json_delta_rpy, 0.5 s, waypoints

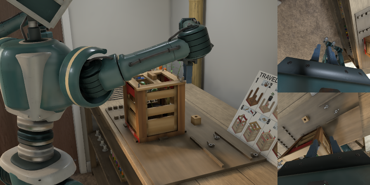R 503 -292 271, -1 1 -100, -74 -68 0, 39. L 316 380 328, -1 -1 -100, 30 -96 0, 22. Base. Camera -556 -861 638, 75 58 -33, 60 -80 -4

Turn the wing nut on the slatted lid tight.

{"right": {"position": {"x": -30.1, "y": 26.2, "z": 0.8}, "rotation": {"roll": -0.1, "pitch": 0.1, "yaw": -0.8}, "grip": 0.35}, "left": {"position": {"x": -0.3, "y": -0.7, "z": 0.4}}, "base": {"forward": 0.0, "left": -0.1, "turn_left": 0.0}}
